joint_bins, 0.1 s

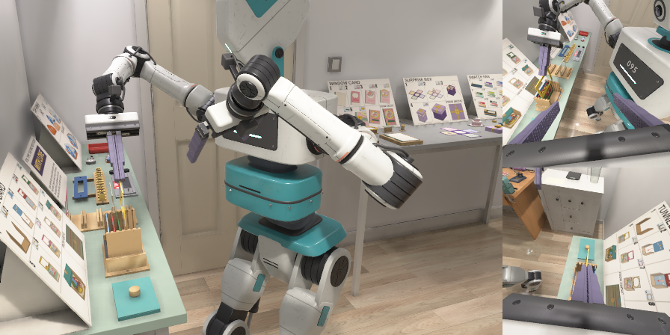R joints -34 123 43 117 -47 42 -26, 457 -138 218, 29 59 -76, 90 -45 0, 1. L joints 87 50 -51 104 -43 92 -25, 339 94 320, -29 -70 -65, -96 19 22, 128. Torso joints 327. Base. Camera 986 794 579, -70 -65 -31, -68 73 1

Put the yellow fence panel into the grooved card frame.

127 128 127 129 127 127 128 0 128 128 128 128 128 128 128 255 128 128 128 128
